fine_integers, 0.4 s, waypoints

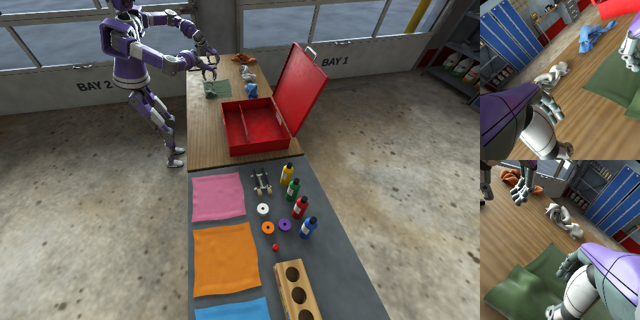R 502 -8 927, 0 0 -100, 97 24 0, 51, tips 15 14 124, 21 80 125, 4 81 125, -12 80 122. L 543 196 958, 0 0 -100, -96 29 0, 40, tips 15 -19 124, 21 -74 125, 3 -74 125, -12 -75 121. Base. Camera 578 -1569 1734, 6 64 -76, 99 -12 -2
50168,-828,92735,-19398,-24708,-7,5097,1465,1439,12412,2100,8002,12518,383,8070,12534,-1223,8047,12206,54348,19595,95771,-18746,25168,25,3992,1485,-1931,12411,2108,-7412,12532,348,-7433,12524,-1226,-7502,12144,0,0,0

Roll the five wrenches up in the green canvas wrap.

49643,-2652,92690,-20345,-24029,-43,6386,1456,655,12415,2102,8604,12519,380,8696,12532,-1224,8698,12158,54342,19555,95786,-18896,25131,40,3956,1548,-1888,12411,2101,-7347,12527,355,-7358,12517,-1222,-7512,12142,0,-1,6
